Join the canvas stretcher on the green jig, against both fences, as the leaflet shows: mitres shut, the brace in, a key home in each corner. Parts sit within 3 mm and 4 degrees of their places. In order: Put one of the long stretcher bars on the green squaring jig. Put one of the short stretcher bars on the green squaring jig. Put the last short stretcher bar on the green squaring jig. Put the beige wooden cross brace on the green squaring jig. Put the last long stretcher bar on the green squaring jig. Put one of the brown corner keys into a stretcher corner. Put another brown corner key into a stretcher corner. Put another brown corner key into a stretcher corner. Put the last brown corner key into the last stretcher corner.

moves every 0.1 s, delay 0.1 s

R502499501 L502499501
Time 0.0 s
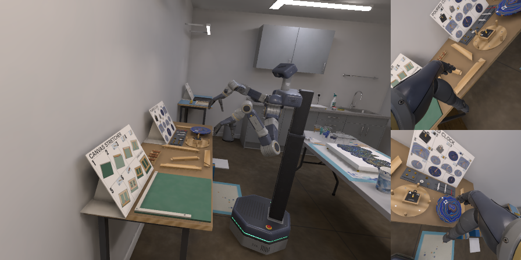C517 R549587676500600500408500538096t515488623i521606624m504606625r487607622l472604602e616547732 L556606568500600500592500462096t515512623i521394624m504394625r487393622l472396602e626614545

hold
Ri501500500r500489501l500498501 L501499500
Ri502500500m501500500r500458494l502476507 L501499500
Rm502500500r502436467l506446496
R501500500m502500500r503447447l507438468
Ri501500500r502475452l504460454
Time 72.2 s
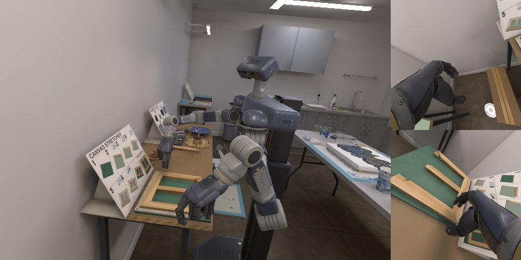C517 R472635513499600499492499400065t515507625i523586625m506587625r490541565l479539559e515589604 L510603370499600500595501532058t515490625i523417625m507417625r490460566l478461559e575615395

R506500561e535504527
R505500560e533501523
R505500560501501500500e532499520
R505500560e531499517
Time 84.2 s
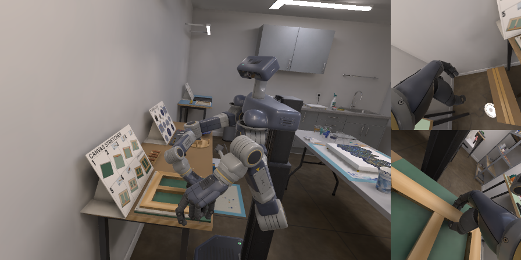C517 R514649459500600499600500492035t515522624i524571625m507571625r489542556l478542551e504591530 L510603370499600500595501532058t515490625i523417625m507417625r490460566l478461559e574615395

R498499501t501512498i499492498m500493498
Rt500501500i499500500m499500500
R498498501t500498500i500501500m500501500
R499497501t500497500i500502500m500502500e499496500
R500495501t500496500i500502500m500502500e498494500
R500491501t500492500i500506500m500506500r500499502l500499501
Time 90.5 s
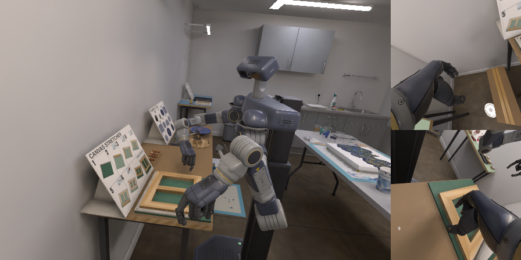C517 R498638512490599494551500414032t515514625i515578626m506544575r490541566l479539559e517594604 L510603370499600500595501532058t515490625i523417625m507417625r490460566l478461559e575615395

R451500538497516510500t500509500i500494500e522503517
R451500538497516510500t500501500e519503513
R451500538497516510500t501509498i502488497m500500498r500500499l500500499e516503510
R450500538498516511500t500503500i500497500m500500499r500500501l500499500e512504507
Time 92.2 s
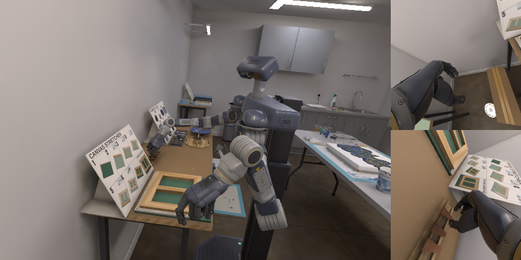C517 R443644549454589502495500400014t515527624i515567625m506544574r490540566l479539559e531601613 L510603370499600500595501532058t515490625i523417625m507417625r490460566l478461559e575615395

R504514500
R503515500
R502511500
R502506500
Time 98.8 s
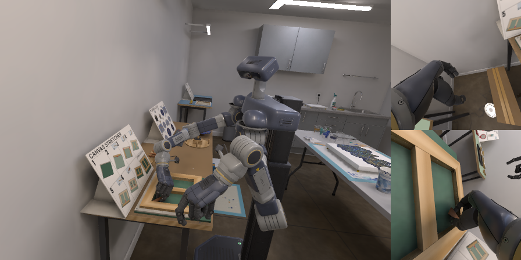C517 R473650451467590471566500425005t515533624i516562625m507544565r490542557l478541552e502599553 L510603370499600500595501532058t515490625i523417625m507417625r490460566l478461559e575615394

R498500498
R497499498
R497499498
R497499498
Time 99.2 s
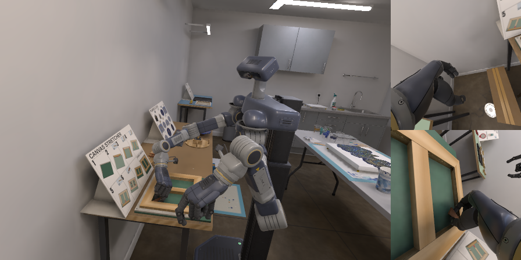C517 R471650449468590471566500425005t515533625i516562625m507544565r490542557l478541552e502599550 L510603370499600500595501532058t515490625i523417625m507417625r490460566l478461559e575615394

hold
R500499500
hold
hold
hold
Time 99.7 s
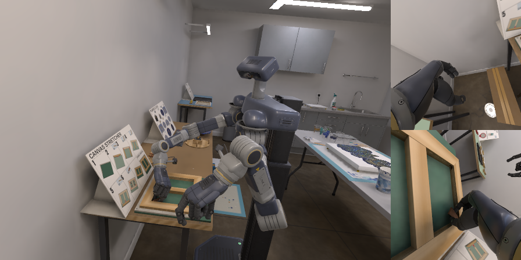C517 R470650449467590471566500425005t515533625i516562625m507544565r490542557l478541552e502598549 L510603370499600500595501532058t515490625i523417625m507417625r490460566l478461559e575615394

Rt500504499i500496499
R501498501t500501500i500499500
R501497501t500499500i500501500
R501496501t500497500i500503500
R501494501
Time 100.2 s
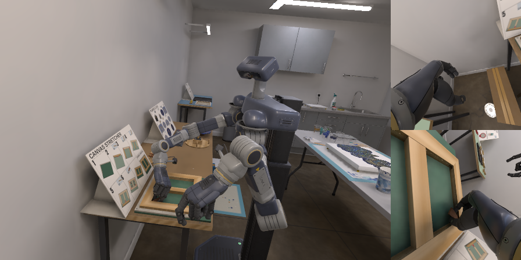C517 R470650449467590471566500425007t515532625i515562625m507544565r490542557l478541552e502598549 L510603370499600500595501532058t515490625i523417625m507417625r490460566l478461559e575615394

R502491501i500502500e497492502
R505489505500503501500e496492509
R509489509501506501500t500499500m500500502r500499502l500499501e498495516
R510492512502512501500r500500503l500500503
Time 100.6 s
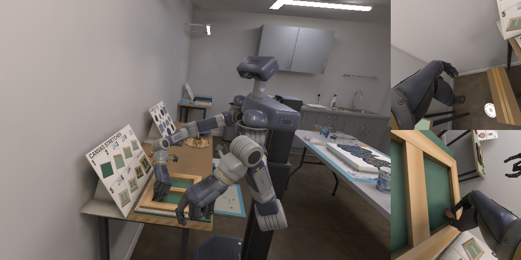C517 R471646449466590472565500424010t515530625i516565625m507544565r490542557l478541552e501596551 L510603370499600500595501532058t515490625i523417625m507417625r490460566l478461559e575615395

R509497512503517502500m500497504r500499504l500499504
R509500512503519502500m500500506l500499502
R509501512503519501500r500500502l501498504
R507506510503515501500m500501504r500500502
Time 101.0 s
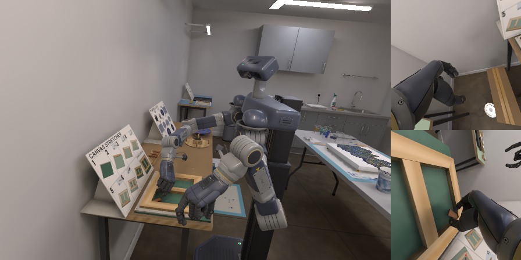C517 R474645455459590484546505411009t515529625i516565625m507542569r490541561l478540555e500593559 L510603370499600500595501532058t515490625i523417625m507417625r490460566l478461559e575615395

R505511507502510501500r500500502l501499504e499498502
R504513504501505500500m499500502r500500502e500501500
R502510502r500500502
R500506500r500500502
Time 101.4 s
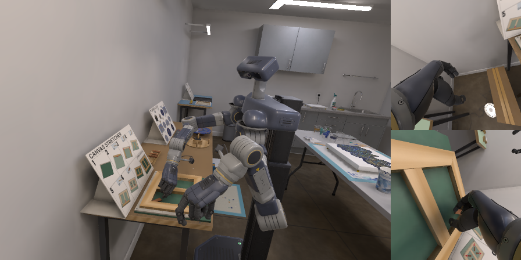C517 R476649458456590493531508405010t515529625i516565625m507543573r490541564l479539559e499592562 L510603370499600500595501532058t515490625i523417625m507417625r490460566l478461559e575615395

R499502499i499500500
R498501500
R498500499
R498499499
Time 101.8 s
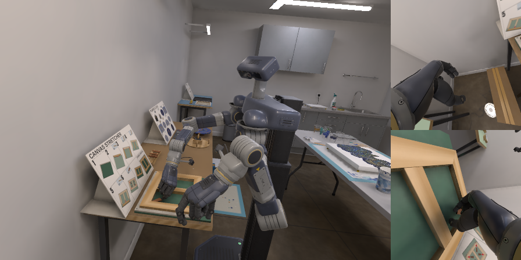C517 R475650458456590493531508405010t515529625i515564625m506543574r490541565l479539560e500593561 L510603370499600500595501532058t515490625i523417625m507417625r490460566l478461559e575615395

R497498498
R497497498
R498497498
R498497498
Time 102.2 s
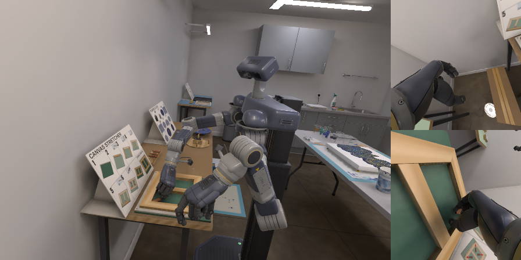C517 R474650457456590494531508405010t515529625i515565625m506543574r490541565l479539560e499593560 L510603370499600500595501532058t515490625i523417625m507417625r490460566l478461559e574615395

R498498498
hold
R501498501
R503495502
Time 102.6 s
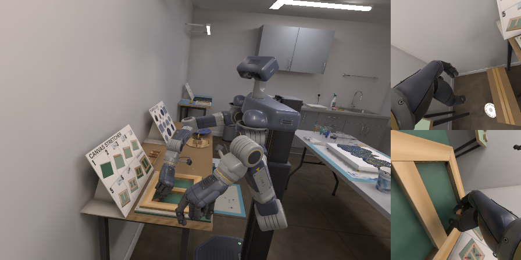C517 R473649456456590494531509405010t515529625i515564625m506543574r490541565l479539560e499592558 L510603370499600500595501532058t515490625i523417625m507417625r490460566l478461559e575615395

R504491503
R503485503
R501480502
R501483500
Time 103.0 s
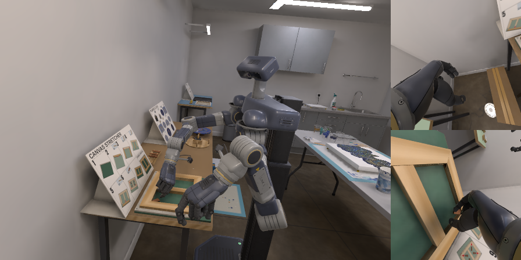C517 R473645456456590494531508405010t515529625i515565625m506543574r490541565l479539560e499591560 L510603370499600500595501532058t515490625i523417625m507417625r490460566l478461559e575615395

R501489500
R501494501
R501497501
hold
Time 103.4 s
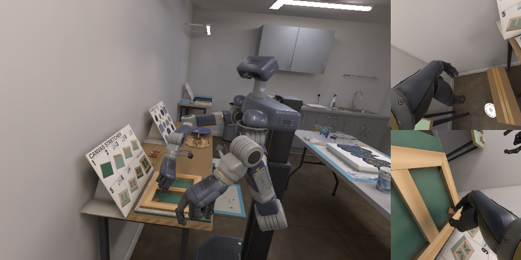C517 R473640456456590494531508405010t515529625i515565625m506543574r490541565l479539560e498589560 L510603370499600500595501532058t515490625i523417625m507417625r490460566l478461559e575615395

hold
R501499501
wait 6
R500496514499501500500t500497500i500502500e500496512
R498493528499503500500
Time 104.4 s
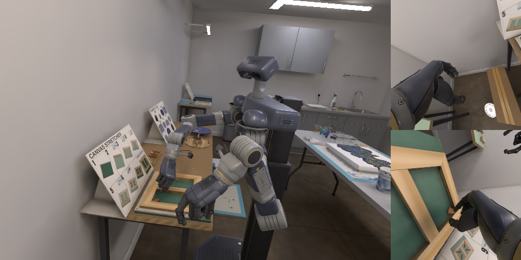C517 R473640457456590494531508405010t515529625i515565625m506543574r490541565l479539560e498589560 L510603370499600500595501532058t515490625i523417625m507417625r490460566l478461559e575615395

R495493543499504500500
R494496554499505500500
R493498561499506500500e518503553
R493500562499506500500e522501551
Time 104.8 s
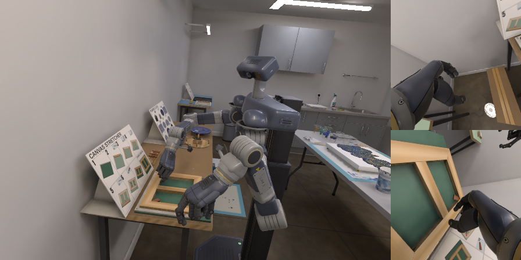C517 R470638477456589495524506403014t515526625i515566625m506544574r490541565l479539560e501589576 L510603370499600500595501532058t515490625i523417625m507417625r490460566l478461559e575615395

R492500562499506500500e526503548
R492500563499506500500e530504545
R493500564499506500500e534504542
R493499563499506500500e536505537
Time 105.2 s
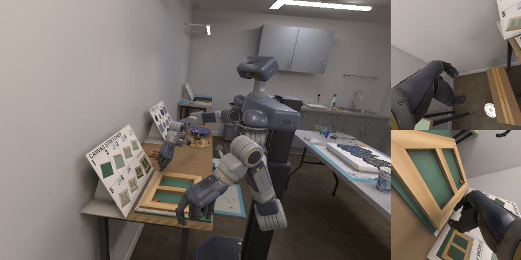C517 R465638504455589497515504401014t515526625i515566625m506544574r490541565l479539560e512590598 L510603370499600500595501532058t515490625i523417625m507417625r490460566l478461559e575615395

R492500563500506500500e536504532
R492500563499506500500e536503528
R491500563499506500500e535504523
R490500563499507501500e533504518
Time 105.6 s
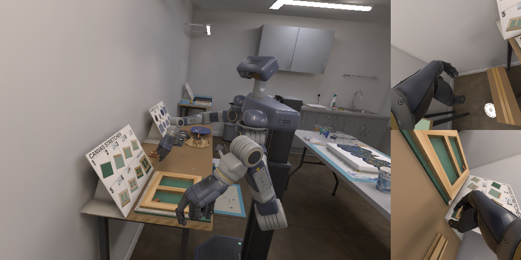C517 R460638531455589499506502400014t515526625i515566625m506544574r490541565l479539560e527592614 L510603370499600500595501532058t515490625i523417625m507417625r490460566l478461559e575615395

R488499562499507501500e528504513
R485500559499507500500e520504508
R477505544499508500500e505504501
R471510528499508501500e492504495
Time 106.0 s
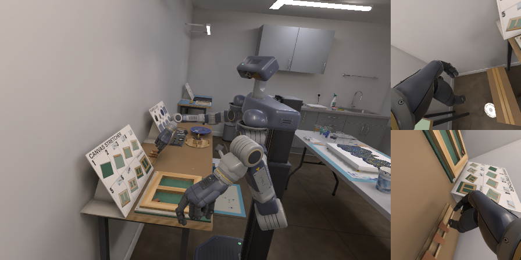C517 R453638557454589502496500400014t515526625i515566625m506544574r490541565l479539560e540594621 L510603370499600500595501532058t515490625i523417625m507417625r490460566l478461559e575615395

R479514512
R492514504
R499509500
hold
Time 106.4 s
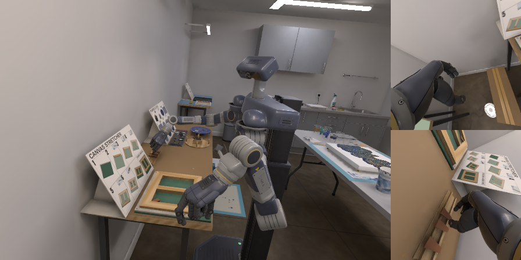C517 R445644561454589504491500400014t515526625i515566625m506544574r490541565l479539560e538597619 L510603370499600500595501532058t515490625i523417625m507417625r490460566l478461559e574615395

R501500501
R501500500500501500500
hold
hold
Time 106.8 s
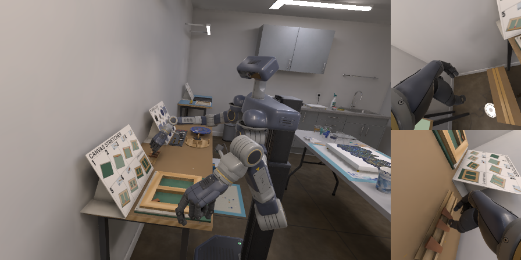C517 R445644561454589505490500401014t515526625i515566625m506544574r490541565l479539560e538598618 L510603370499600500595501532058t515490625i523417625m507417625r490460566l478461559e575615395

hold
R501507499
R500515498
R500516498
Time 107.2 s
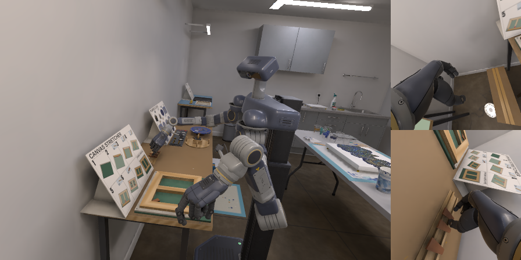C517 R445647561454589505490500401014t515526625i515566625m506544574r490541565l479539560e538598618 L510603370499600500595501532058t515490625i523417625m507417625r490460566l478461559e575615395

R501511499
R501506500
hold
hold
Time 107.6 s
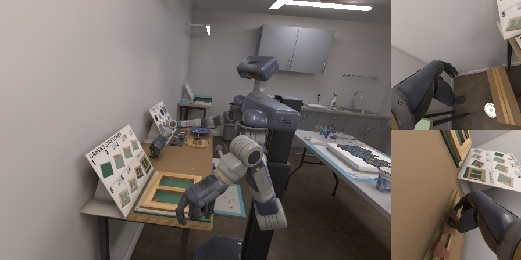C517 R445651561454589505490500401014t515526625i515566625m506544574r490541565l479539560e538601617 L510603370499600500595501532058t515490625i523417625m507417625r490460566l478461559e575615395

hold
R502499502t500506500i500495500
hold
Rt501506500i500495500
R501500501t501506500i500495500
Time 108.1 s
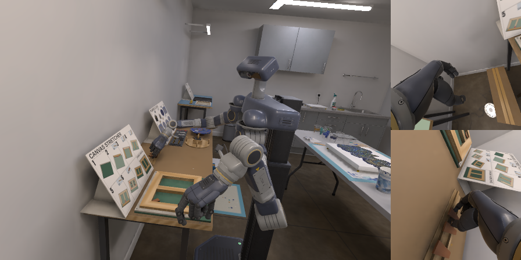C517 R445651561454589505490500401008t514530625i515563626m506543574r490541565l479539560e538601617 L510603370499600500595501532058t515490625i523417625m507417625r490460566l478461559e575615395

Rt501506500i501495500
Rt501504499i501496499l500501499
R501498500i501495498m500500498r500500498l500501498
R501492500t501504498m500500497r500500497l501500497
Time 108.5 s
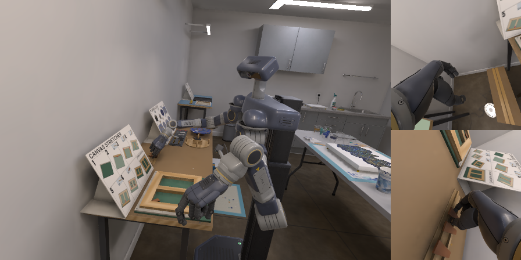C517 R445651561454589505490500401006t514532625i516562626m506543574r490541565l479539559e538601617 L510603370499600500595501532058t515490625i523417625m507417625r490460566l478461559e575615395

R501484500l501500497e498488505
R501477501i500497499m500500497r500500497e498485506
R501473501
R501478500
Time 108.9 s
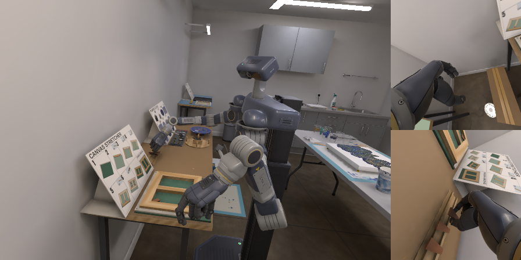C517 R445643561454588505490500401006t514532624i516561625m506544570r490541562l479539556e537597618 L510603370499600500595501532058t515490625i523417625m507417625r490460566l478461559e575615395

R501486500m500500498l500501499
R501493500
hold
hold
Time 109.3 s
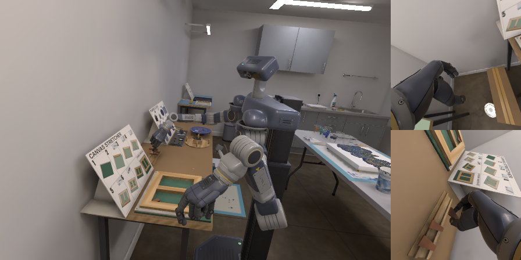C517 R445638561454589505490500401006t514532624i515561625m506544568r490541561l479540555e537594619 L510603370499600500595501532058t515490625i523417625m507417625r490460566l478461559e575615395

hold
R501497501 L501497500
R501491501e500490501 L501491500e499491499
R501483500e500482500 L501483501e500483500
R501476500e499477500 L502476501e499477499
R501474500e499477500 L502474500e498476497
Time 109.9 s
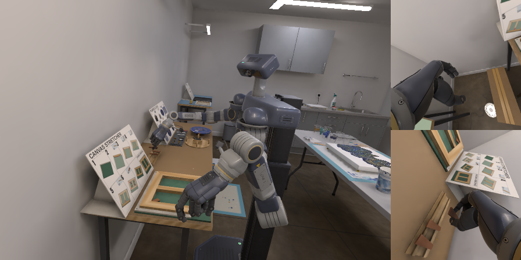C517 R445634561454588505490500401006t514532624i515561625m506544568r490541561l479540555e537590620 L510599370499600500595501532058t515490625i523417625m507417625r490460566l478461559e574611394

R501476501e499479500 L501477500e499478498
R501479501e500480500 L501479501e499480500
R501482500e500481499 L501482501e500481502
R501488500e500484499 L501487500e501486504
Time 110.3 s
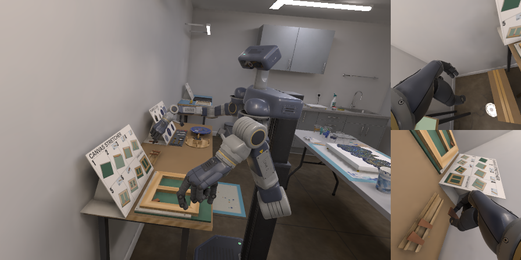C517 R445624561454589505490500401006t514532624i515561625m506544568r490541561l479540555e537581620 L510589370499600500595501532058t515490625i523417625m507417625r490460566l478461559e574601394

Re500493499
hold
hold
hold
